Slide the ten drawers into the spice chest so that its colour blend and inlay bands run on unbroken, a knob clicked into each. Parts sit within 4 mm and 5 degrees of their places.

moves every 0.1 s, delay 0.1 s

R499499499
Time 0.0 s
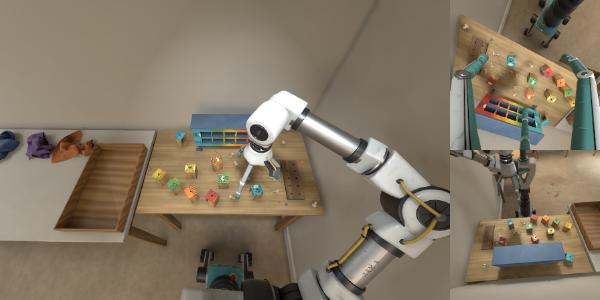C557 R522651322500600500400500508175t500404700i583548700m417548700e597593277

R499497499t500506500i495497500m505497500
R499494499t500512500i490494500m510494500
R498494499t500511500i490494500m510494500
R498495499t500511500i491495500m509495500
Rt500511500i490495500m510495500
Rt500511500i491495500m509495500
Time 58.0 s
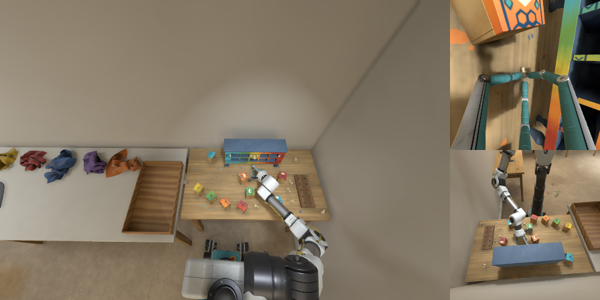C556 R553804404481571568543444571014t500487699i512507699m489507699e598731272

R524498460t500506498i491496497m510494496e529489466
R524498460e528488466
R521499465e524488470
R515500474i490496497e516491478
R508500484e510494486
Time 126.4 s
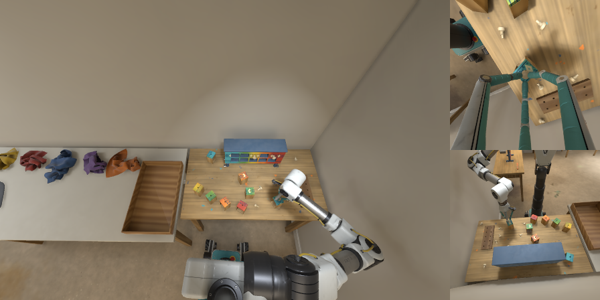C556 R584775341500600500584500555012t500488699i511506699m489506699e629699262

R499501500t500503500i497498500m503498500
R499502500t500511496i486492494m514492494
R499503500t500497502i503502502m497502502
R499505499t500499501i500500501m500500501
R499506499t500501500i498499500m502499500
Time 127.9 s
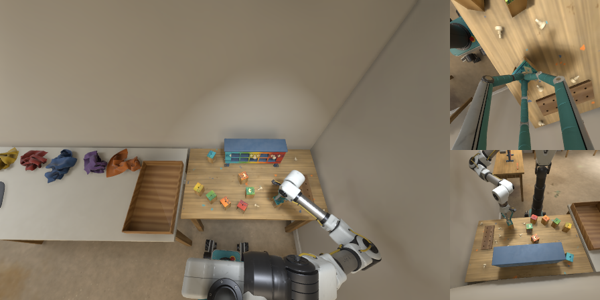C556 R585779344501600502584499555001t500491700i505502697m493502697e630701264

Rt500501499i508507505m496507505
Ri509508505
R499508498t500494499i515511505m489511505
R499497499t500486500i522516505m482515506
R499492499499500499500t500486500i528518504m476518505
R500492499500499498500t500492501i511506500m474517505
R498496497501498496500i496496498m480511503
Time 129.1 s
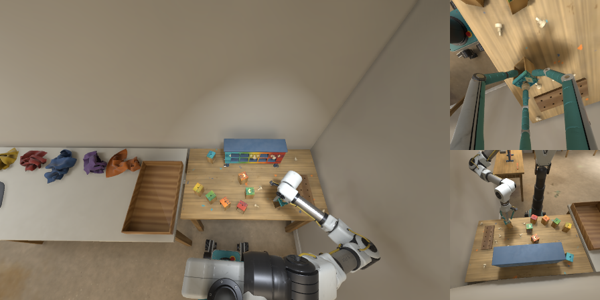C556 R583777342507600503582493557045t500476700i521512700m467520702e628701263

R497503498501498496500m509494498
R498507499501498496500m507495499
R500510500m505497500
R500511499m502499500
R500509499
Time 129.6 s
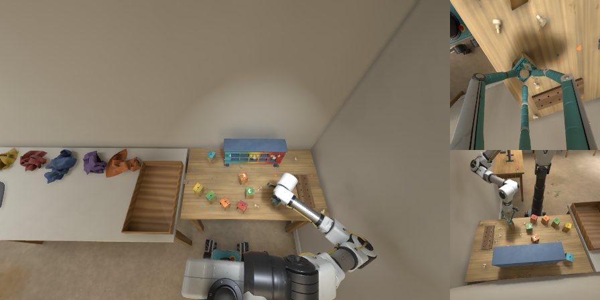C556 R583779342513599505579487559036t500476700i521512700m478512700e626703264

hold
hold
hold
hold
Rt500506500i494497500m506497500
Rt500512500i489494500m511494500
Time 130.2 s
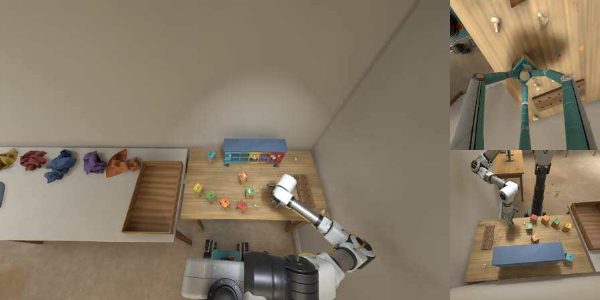C556 R584781342513599505579487559035t500476700i520512700m479512700e626704263

Rt500508499i494496499m507496499
Rt500505498i492495497m507496497
Rt500512495i483488492m514492493
Rt500519492i475482487m521488489
R499499499t500516494i480484490m515492493
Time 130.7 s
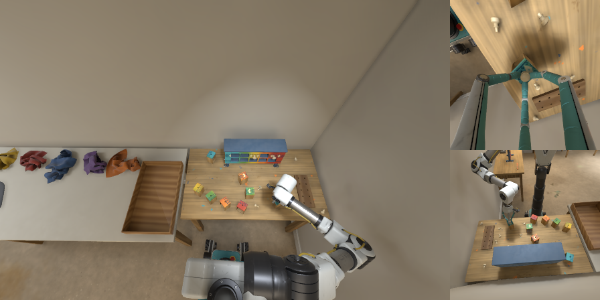C556 R584781342513599505579487559016t500484699i513510699m491505697e626704263

Rt500512496i484486493m511495496
hold
Ri485485492
R499497499
R499493499
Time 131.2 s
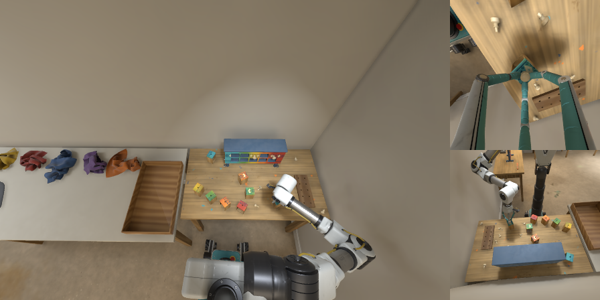C556 R584782342513599505579487559016t500484698i513510699m491505697e626704263

R497486501500498500500
R494477503500495499500e504490507
R487468507498488499500i485484492m511496496
R478461513497479499500
R468459520495468498500
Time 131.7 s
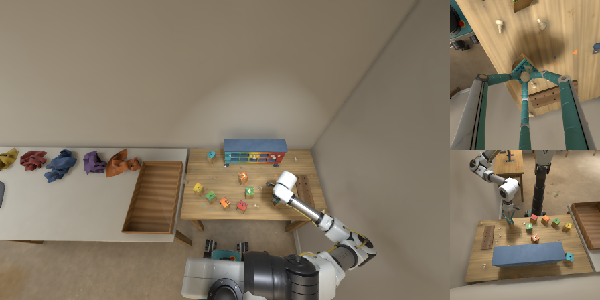C556 R581773343513599505574487566016t500484698i514509699m491505697e627702266

R458459526494458498500
R451462531494451497500t500514495i481483491m512494495e479490555
R448464534493447497500t500516494i479481489m515493494e480477560
R447468533494445497500t500518494i477479488m517492493e480470559
R447472532496445497500e477475552
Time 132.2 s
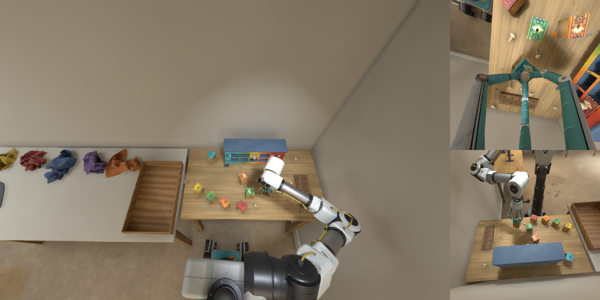C556 R563758356513599505517493598016t500484698i515509699m492505697e619699287

R448477529500444496500e477483541
R448482525505444495500i477480488e479489531
R449488521510443493500
R449493518514443491500
R449499517518443488500
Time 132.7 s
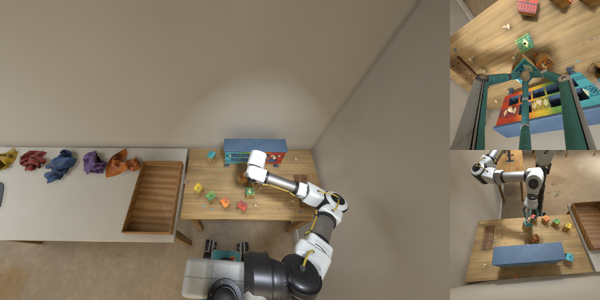C557 R541750369512597520437492577015t500484698i515508699m493505697e609692305

R450503516520444485500
R452508514521446481500
R457511512522448477500
R465513507523450473500
R476513502524452469500
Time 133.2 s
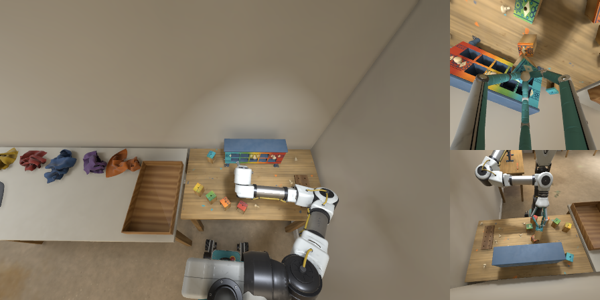C557 R521752378506584555400503505015t500484698i515508699m493505697e603693310

R486513496525455466500
R494514491526458463500
R499514489526461460500m515492494
R501515488527464457500
R502515490528468455500e499507496
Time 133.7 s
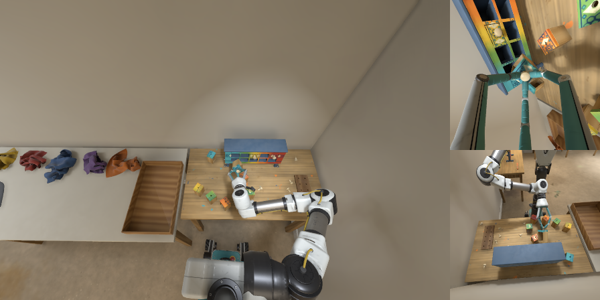C556 R517756378499556583432560458015t500484698i515508699m493505697e604694309

R501515491529472453500e498521488
R501515494528477454500e497530482
R501515496527482455500e496531481
R501512501524487461500t501519493m514492494e494524487
R500509505519491469500e494518491
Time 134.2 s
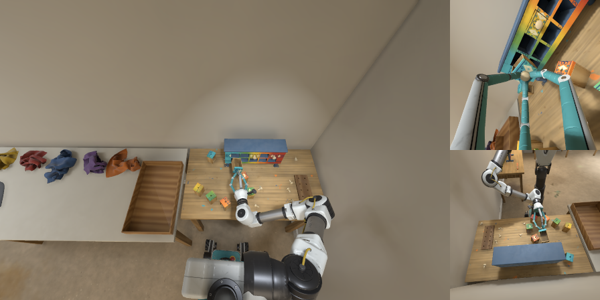C556 R517761377492522597502598478015t500484698i515508699m493505697e602702305

R500506508513495480500t501516495i480482490m509495497e496512494
R500503508507497489500t501513496i484484492m505498498e498506497
R500500506t501513496i482484491
Rt501513496i481483491
hold
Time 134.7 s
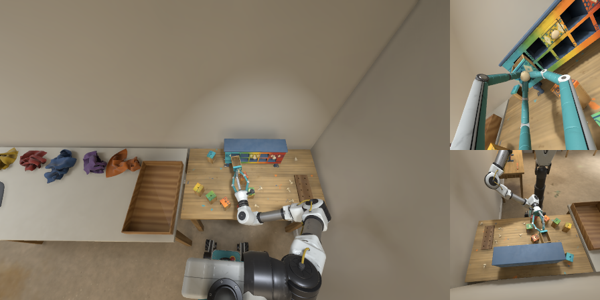C556 R518763380489509599527596494016t500484698i515509699m492506697e600708303

hold
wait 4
Rt501513495i481482490m505497498
hold
hold
hold
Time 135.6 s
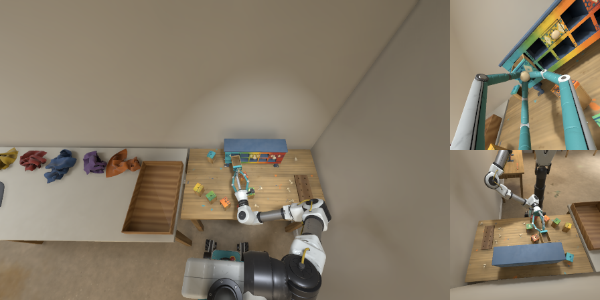C556 R518763380489510599527596494016t500483698i514508699m491505697e600707303

R499498501499500502500t501514496m505499499
R499497504497500504500
R499497506
R499498506
R499499506
R499499506
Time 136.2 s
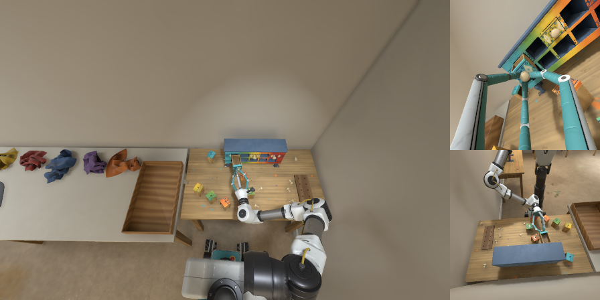C556 R518762382489512599523597491016t500483698i514508699m491505697e601706303

R500498505
R501498503
R502498502
R502499502
R499499504500501500500
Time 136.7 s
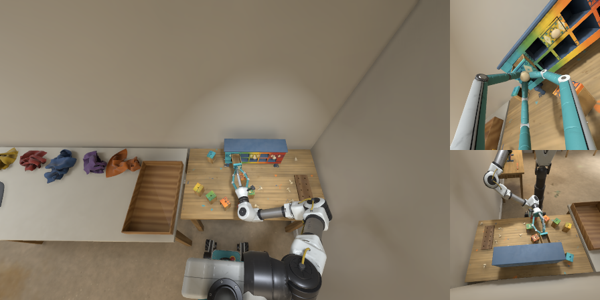C556 R518762384489512599523597491016t500483698i514508699m491505697e601706303

R497499505500502500500
R496499504
hold
hold
hold
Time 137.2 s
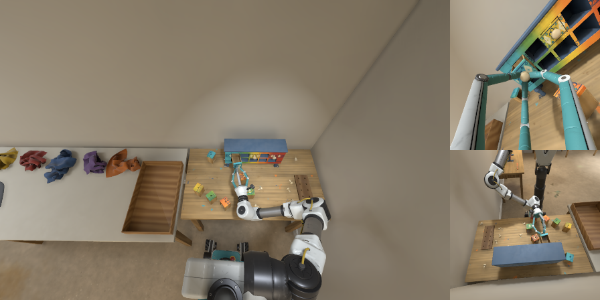C556 R518762386490512599523597490016t500483698i514508699m491505697e600706304

R495499504500503500500
R491499510500506500500
R489500520500508500500
R489500529500507500500
R493500536500505500500e480500513
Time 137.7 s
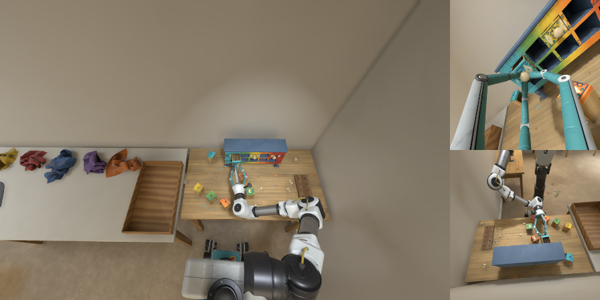C556 R516763391496512599522597489016t500483698i514509699m491505697e595709305

R496499538500503500500t501516495i481480490m509497497e484496514
R498499533t501515495i482481490m507498497e489494511
R500499524500501500500t501514495i483481491m506498498e493496508
R500498516t501516495i481480490m508497497
R501498511t501518494i480478489m512495496
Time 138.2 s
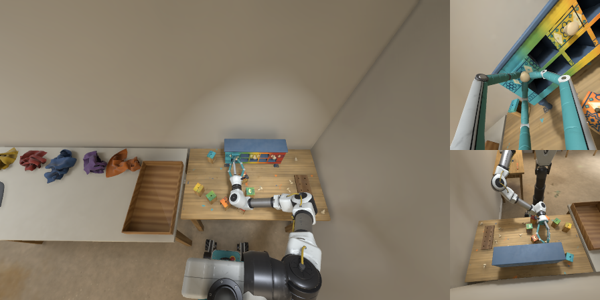C557 R515763404500512599521597488016t500484698i514509698m490506697e589708310

Rt501518494i479477488m515493494
Rt501518494
Ri476485490m519489491
R502498509
hold
hold
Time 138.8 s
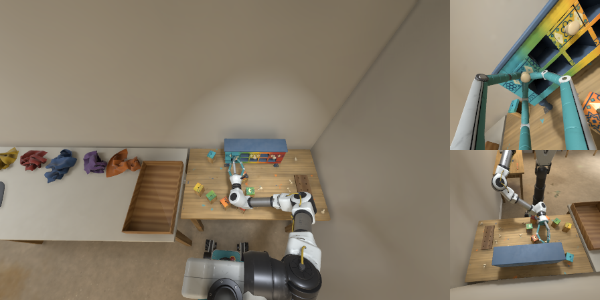C556 R515763406500512599522597488016t500485697i513511698m491506697e588708312

R501499504
R501499495
R501499490
R501500489
R501500488
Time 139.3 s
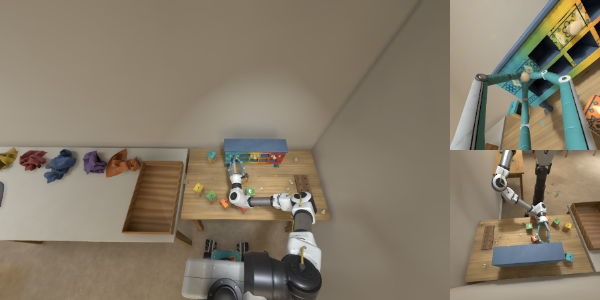C557 R515763405500512599522597488016t500484697i513510698m491505697e588708311

R501500491
R501500497
R501500503
R501499506
R501499507
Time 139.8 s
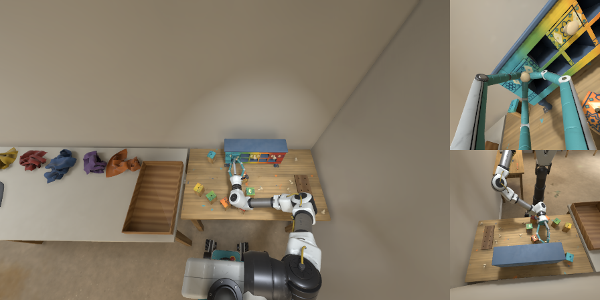C556 R515763404500512599522597488016t500484697i513510698m491505697e589709310

R501498507
R501498506
hold
hold
hold
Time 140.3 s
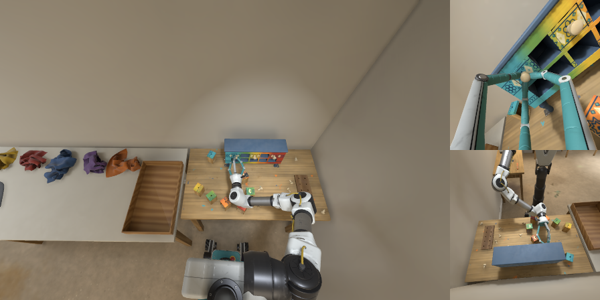C556 R515763407500512599522597488016t500484697i513510698m491506697e588708311

R499499499
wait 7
Ri477485490m517490492
Rt500508498i489493496m508495497
Rt500499500i500500501m500500501
Ri501500500m499500500
Rt500499500i501500500m499501500
Rt500498500i501501499m499501499
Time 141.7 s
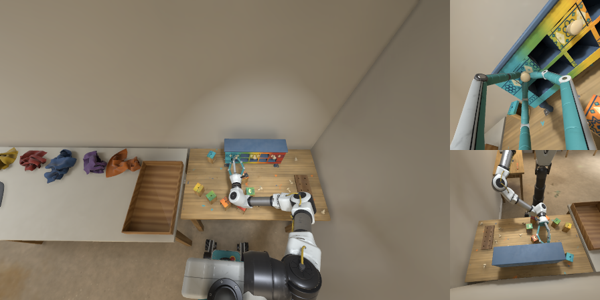C557 R515763407500512599521597488020t500482698i515512699m489507698e587709311

Rt500497500i502501500m498501500
Ri502501500
Rt500500499
R500498499t500499500i502500500m495503500
R502498500t500498501i503500500m494503501
R503498499t500497502m494503502
R502498495i502500501
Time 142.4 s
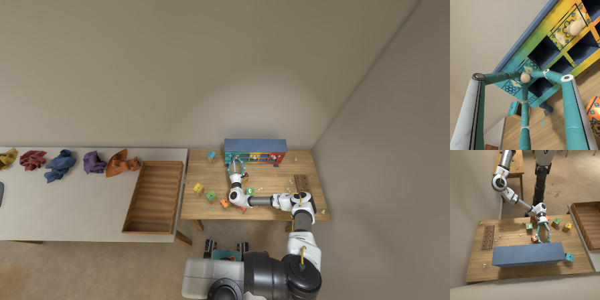C557 R515763407500512599521597488029t500479698i518512699m484510698e588708311

R505499489499502503500t500499501m498501501
R510501483497505507500
R522503479495510515500i500499500
R534505476492516523500
R548508477491523532500e524509474
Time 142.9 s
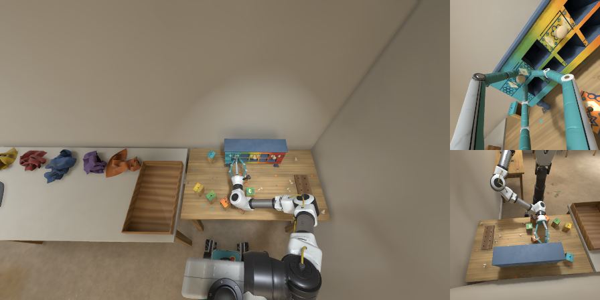C557 R520764402504515599513598484034t500477700i520512700m480511699e591709308

R557509479492529539500e525509471
R563511481494533544500e525510468
R566512482497535546500e526509466
R568512482499536547500e528505464
R569511483501537547500e531500462
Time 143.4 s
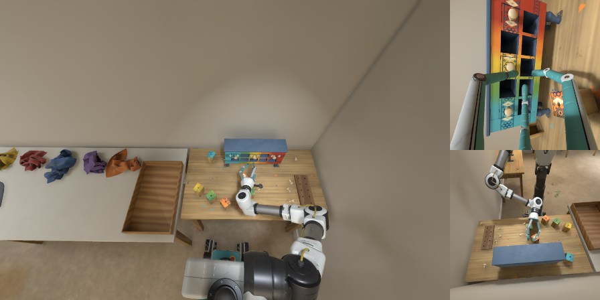C556 R546770393529536589450585482034t500477700i521512700m480511699e602713295

R570511483502537548500e534495460
R570511483503536549500e538488457
R572511482503535549500e542480455
R573510482502534549500e544471453
R574510482500534549500e544463454
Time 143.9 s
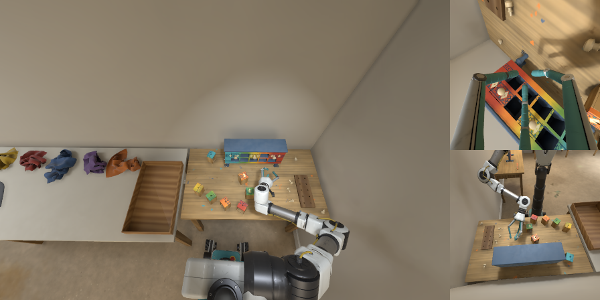C556 R577777385537560571407529524034t500477700i521512700m480511699e617711278

R575510483498533549500e541456457
R574511484495532547500
R571513486492530543500
R561513490491526536500
R547514495492521528500
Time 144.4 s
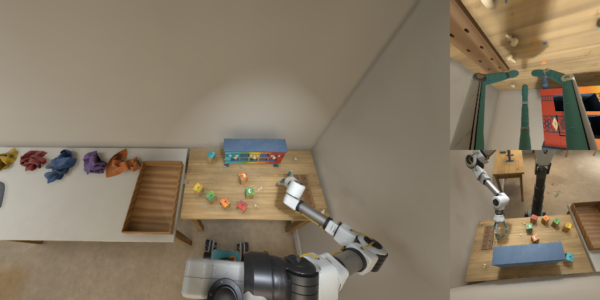C556 R607785377516583553432471567034t500477700i520512700m480511699e632694261

R531512498494514519500
R516510501496508510500
R506507500
R500504500
R499501499
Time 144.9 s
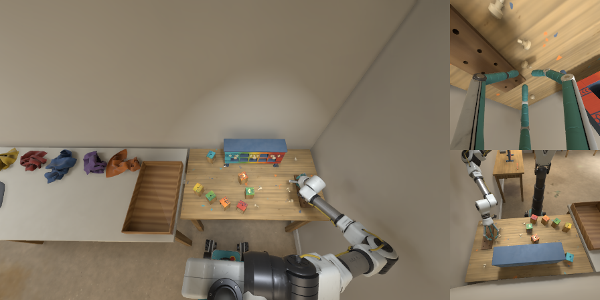C556 R620791375502590544457461581034t500477700i520512700m480511699e634689260

hold
R499499499500500500500
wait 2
Rt500501500
R498501499t500504499i496497499m504498499
R497505499t500510497i487493496m512493496
R495512500t500503499i496498499m504498499
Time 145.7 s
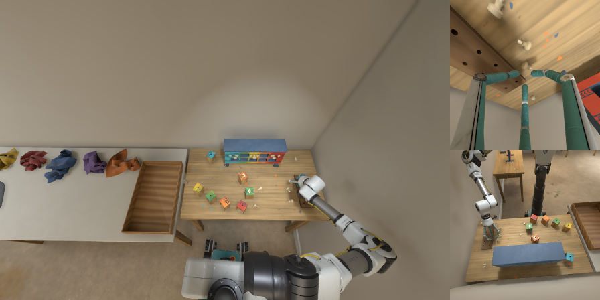C556 R620792376502590544457461582028t500480699i518510699m483510699e633690261

R494518500t500497501i504502501m496502501
R493522502
R493522503m496502501
R496519505500501499500
R497516505
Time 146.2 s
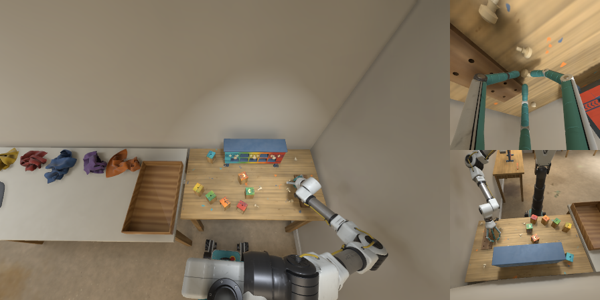C556 R618801377502590544457461582029t500479699i519510699m482510699e631695263

R498511504
R499507503
hold
hold
Rt500498501
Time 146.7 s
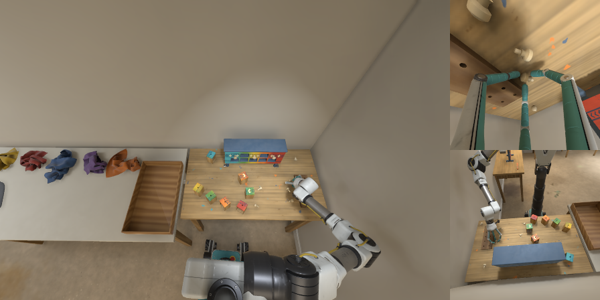C556 R618805379503590544457462582029t500480699i519510699m481511699e628699265

hold
Rt500497501
hold
Rt500503501i496498501m504498501
Rt500509501i491495501m509495501
Rt500510500i490494500m510494500
Rt500503499i495497498m505497498
Rt500506497i491494495m510494495
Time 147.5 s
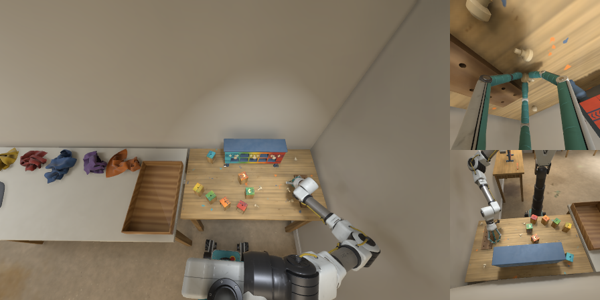C556 R618805379503590544457462582016t500487700i513508701m487508701e628699265

Rt500507497i490494495
Ri491495496
Rt500504499i496497499m504496499
Ri497496499
Rt500505498
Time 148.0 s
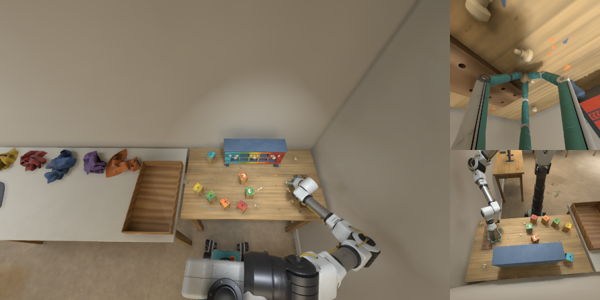C556 R618805378503590544457462582015t500486699i511507699m488508699e628699265

Rm504495498
hold
hold
R499496498
R498493496
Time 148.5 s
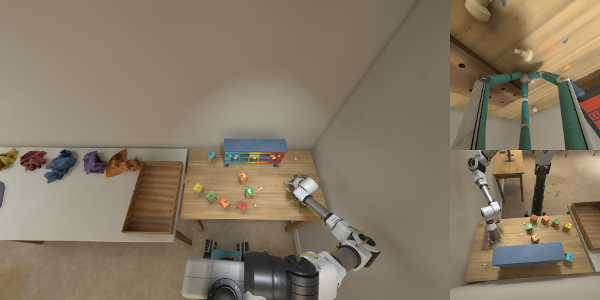C556 R618805378503590544457462582015t500486699i512507699m488507699e628699265

R496486494501498499500
R492480492503495498500
R482472491507488494500t500506498i497495498m503495498
R471466491511481489500
R456462493516472481500
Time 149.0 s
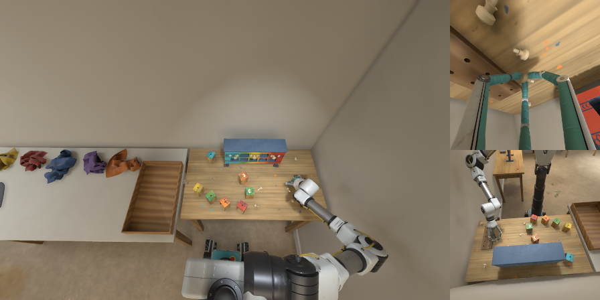C556 R615798376503588548449460576015t500486699i512507699m488507699e631696261

R444460496520466475500
R434461499522464470500t500508498i496495498m504495498e499507486
R429464501521464465500i495494498m505494498
R426468503518468461500t500509497m506493497
R425472504514472458500
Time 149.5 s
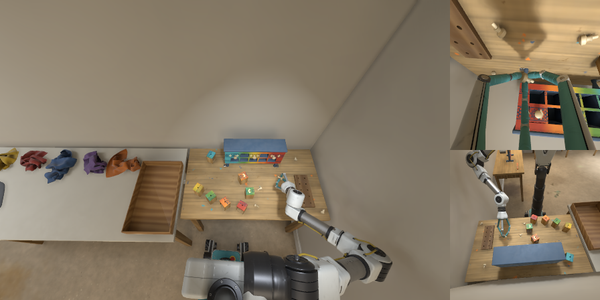C556 R590781378506569572407476530015t500486699i512506699m488506699e632696255

R425476506508477456500
R424480507503481454500t500508498m505494498
R424486508495485452500
R423492508489488451500e433541568
R423496509482490450500
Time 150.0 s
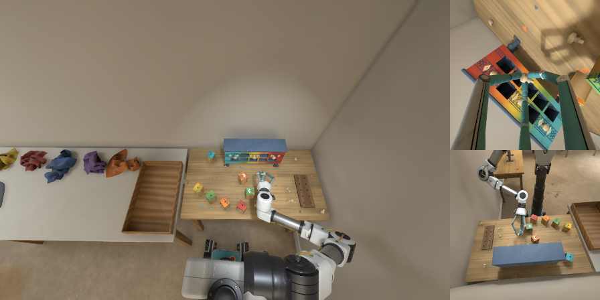C556 R559772381523556580408540498015t500486699i512506699m488506699e617714269

R425500509477492450500t500506498i498496499m501496499
R433504508474494455500
R443508506475495463500t500507498
R459511504480497474500t500508497m502496499
R474512502487498483500
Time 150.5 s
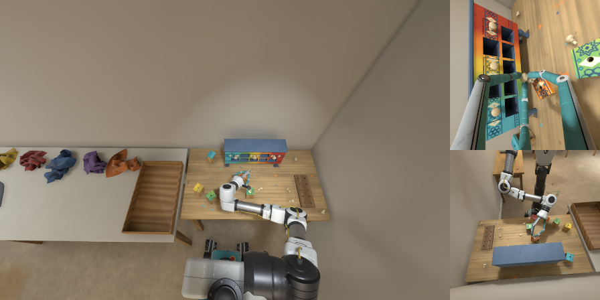C557 R534774384552556565452582468015t500486699i512506699m488506699e581725298

R487510500493499491500
R495508499t500506498
hold
R500502499
hold
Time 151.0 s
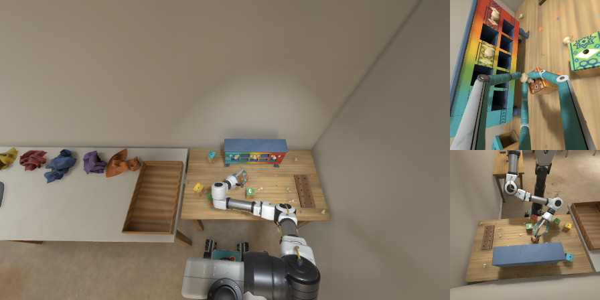C557 R530778384557555561462584460015t500486699i512506699m488507699e570726303

hold
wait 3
Rt500508498
hold
hold
R499499500
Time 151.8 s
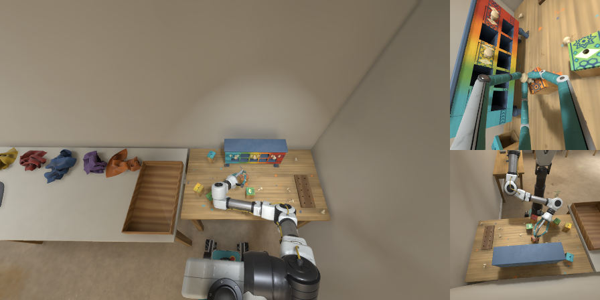C557 R530778384557555561462583460015t500486699i512506699m488507699e570726303

R499501500
R500502501500500501500
R500503501
R501503501
R501503501
R501503501
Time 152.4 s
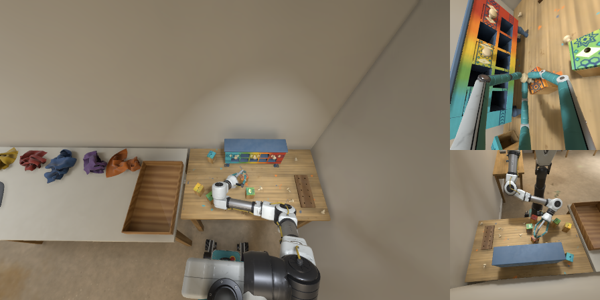C556 R530779385556556561461583460015t500486699i512506699m488507699e570726303

R501502501
R501501501
R501501502
R500501500502500498500
R498502498506500494500
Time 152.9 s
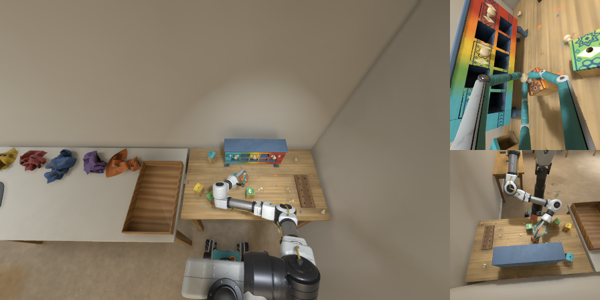C557 R531781385556556561461583460015t500486699i512506699m488507699e570726302

R496504495510500490500
R494505495513500488500
R494505495512500489500
R496504497508500493500
R498503498
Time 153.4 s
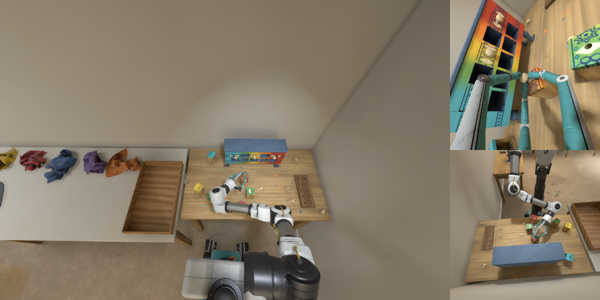C556 R530782385563540567473592472015t500486699i512506699m488507699e564728302

hold
Rt500506498
hold
Rt500508497i496495498m504495498
Rt500508498i498496499m502496499
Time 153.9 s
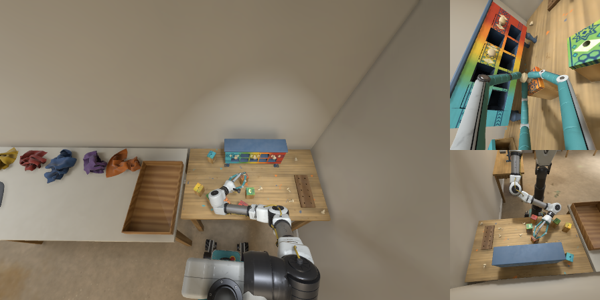C556 R530782385564536568475593475015t500485699i512506699m488506699e563729301

Rt500506498i498497499m502497499
Rt500502500i499499500m501499500
Rt500499500i501500500m499500500
Rt500499500i501501500m499501500
R499499499t500499500i502501500m498501500
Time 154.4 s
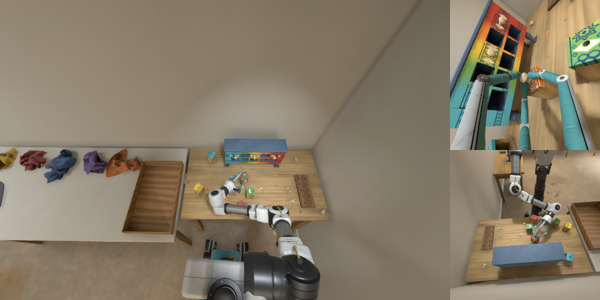C556 R530782385564536568475593474017t500484700i512506699m488506699e563729301

Rt500498500i503502500m497502500
Rt500494500i506503500m494503500
Rt500493499i506504500m494504500
Rt500496500
Ri503504501m497503501
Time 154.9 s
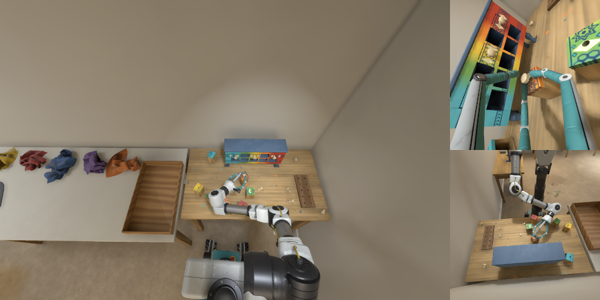C556 R530782385564536568475593474029t500477699i518509699m482509699e563729301

Ri503504501m498503501
Ri503504501m498503501
Ri503505501m498504501
R499498499
R499497499i503505502m498504501
R498497497i502505502
R496497496i502505501
